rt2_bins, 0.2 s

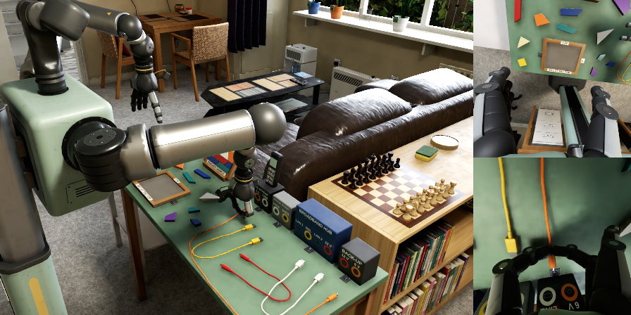R 528 -119 22, 1 12 -99, 8 99 12, 0, tips 0 -11 129, 23 89 140, 0 6 131, -23 89 140. L 414 255 299, 0 0 -100, 0 -100 0, 126, tips 0 76 145, 23 -74 147, 0 -74 147, -23 -74 147. Base. Camera -177 -974 857, 55 68 -49, 78 -63 0

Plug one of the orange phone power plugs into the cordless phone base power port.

0 134 133 139 121 135 131 255 128 129 127 128 127 129 128 127 127 128 127 129 128 128 128 128 128 128 0 128 128 128 128 128 128 128 128 128 128 128 128 128 128 128
